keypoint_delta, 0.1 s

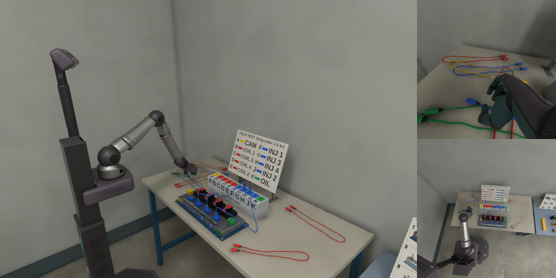R -178 861 1738, -24 87 44, 88 0 48, 13, tips 17 27 107, 17 67 108, 7 44 74, -10 40 66, -21 39 60. Base. Camera 903, -1 32 95, 100 4 0

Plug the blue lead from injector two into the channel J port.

R499502503496500497504500501t500500500i500500500m500500500r500500500l500500500
